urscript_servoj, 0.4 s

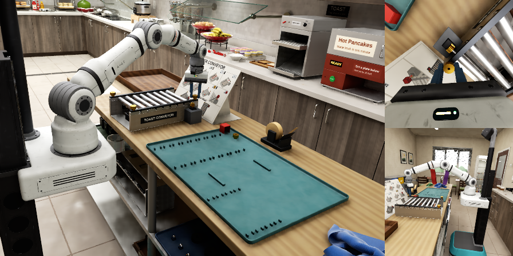R joints -24 58 54 0 68 152, 715 294 128, 0 0 -100, -79 61 0, 26. Torso joints 582. Base. Camera -152 -1054 635, 50 77 -39, 85 -52 6
servoj([-0.4224, 1.0121, 0.9348, -0.0012, 1.1920, 2.6479])
rq_move(194)
set_torso([0.582])
set_base([0.000, 0.000, 0.0000])

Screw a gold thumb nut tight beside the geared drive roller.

servoj([-0.4234, 1.0094, 0.9383, -0.0017, 1.1918, 2.8877])
rq_move(171)
set_base([0.000, 0.000, 0.0002])
